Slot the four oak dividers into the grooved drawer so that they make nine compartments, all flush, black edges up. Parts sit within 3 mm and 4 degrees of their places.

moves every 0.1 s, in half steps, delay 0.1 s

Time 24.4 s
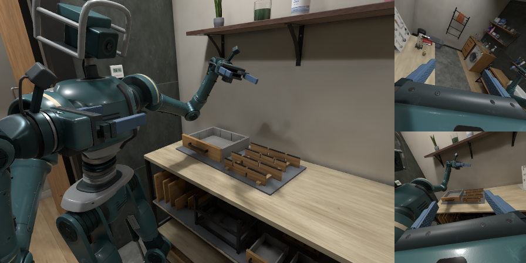C520 R461526358550507586586505450110e406591323 L549531458532522408412470462111e488572539

L595632504508506505500e498488508
L594648521509500504500e498488511
L591662539513494501500e496488512
L584670558516488499500e496488512
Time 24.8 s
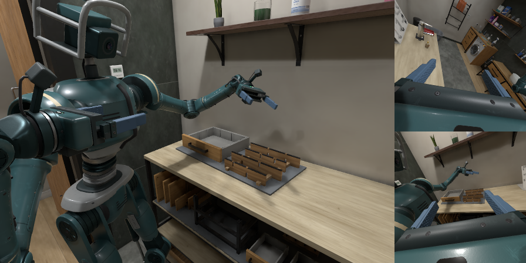C520 R461526358550507586586505450110e406591323 L566557460529528408412470463111e487570540

L573670577519484497500e495490510
L562668598524482497500e495488510
L548654609527482494500e495488510
L535640615529482493500e495490510
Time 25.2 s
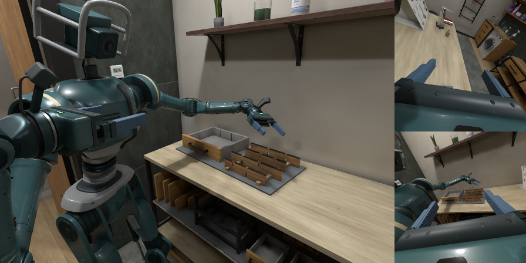C520 R461525358550507586586505450110e406591323 L581593478539540417416478450111e487568542

L524622615529484493500e494492509
L515600609529486493500e494492509
L507574593526488496500e494492509
L502554574521490496500e498494508
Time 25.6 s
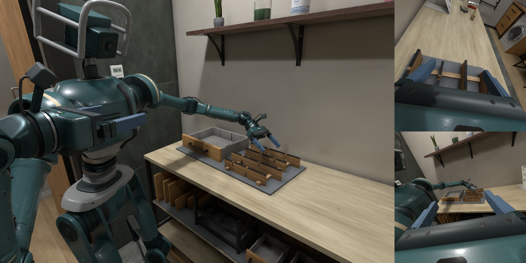C520 R461526358550507586586505450110e406591323 L585617501550554432422493438111e486566544

L501536549515494498500e498496504
L501516523e498500501
Le500498500
hold
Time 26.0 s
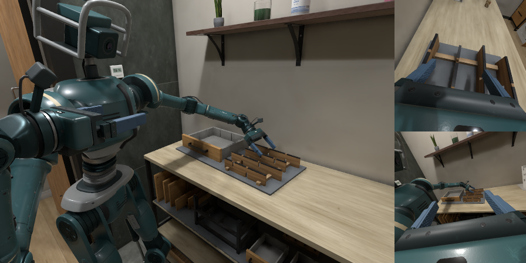C520 R461526358550507586586505450110e406591323 L585623510553559438424500435111e485566544

hold
hold
L502504503500500500460
L503508505500500500460
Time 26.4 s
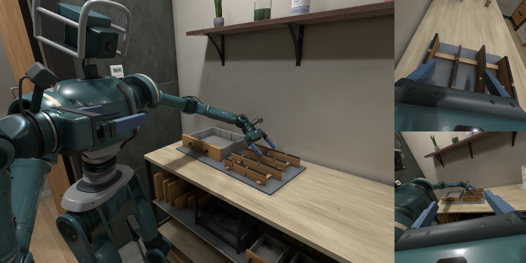C520 R461526358550507586586505450110e406591324 L585623510553559439424500435105e485566544

L505508504500500500460
L505508504500500500460
L502508503500500500460
L502510503500500500460
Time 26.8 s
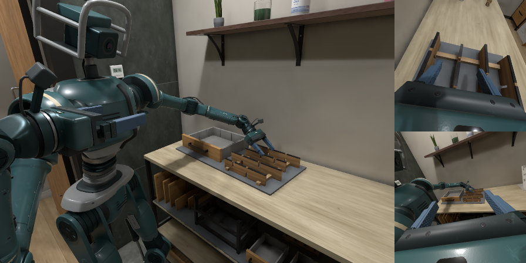C520 R461526358550507586586505450110e406591324 L586625511553559438424500435074e486567543

L501526502500500500460
L500542500500500500468
L499538498
L500520500
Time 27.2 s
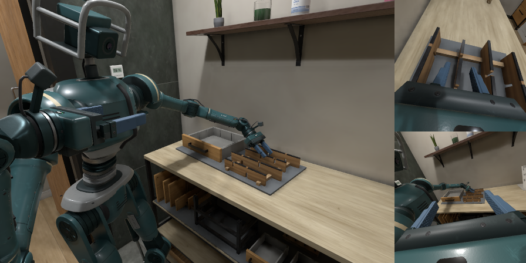C520 R461526358550507586586505450110e406591323 L586631511552559438424500435038e488571539

hold
hold
hold
L500500500500500500472
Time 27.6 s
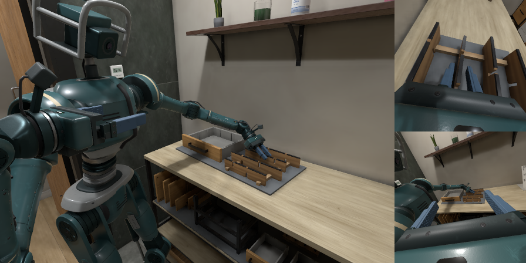C520 R461526358550507586586505450110e406591323 L586632511553559438424500435028e488571539

hold
hold
hold
hold
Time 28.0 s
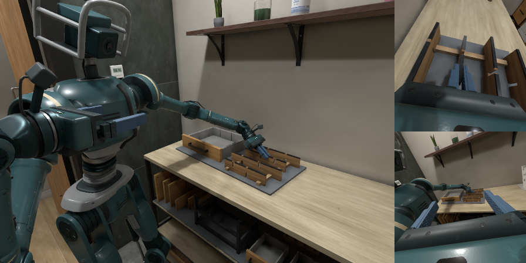C520 R461526358550507586586505450110e406591323 L586632511553559438424500435008e488571539

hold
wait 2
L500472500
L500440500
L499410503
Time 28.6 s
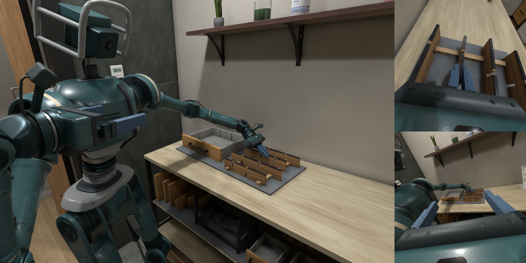C520 R461526358550507586586505450110e406591323 L586624511553559439424500435008e487568542

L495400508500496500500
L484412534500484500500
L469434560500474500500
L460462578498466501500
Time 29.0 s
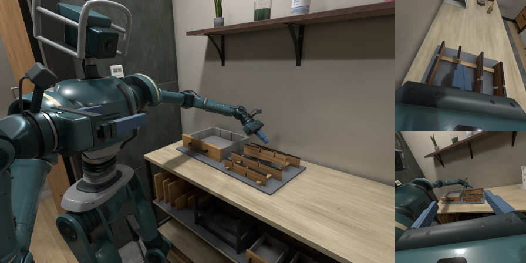C520 R461526358550506586586505450110e406591324 L582607520561559447434501425000e478555553

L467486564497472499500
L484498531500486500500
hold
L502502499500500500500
